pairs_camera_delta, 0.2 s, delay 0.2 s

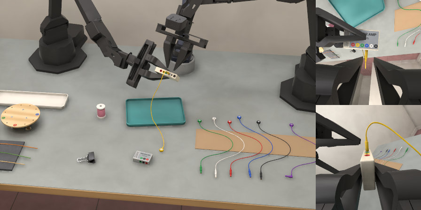R 27 -91 1496, 87 39 -31, -42 90 -6, 14. L 40 -115 1443, -32 93 16, 88 36 -31, 20. Camera 1005, 1 -80 -60

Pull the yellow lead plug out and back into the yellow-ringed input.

R: rotation rx=+0.0 ry=-0.1 rz=+0.0 grip=-10 | L: position x=-10 y=+8 z=+5 rotation rx=-1.5 ry=-0.2 rz=+0.6 grip=-2
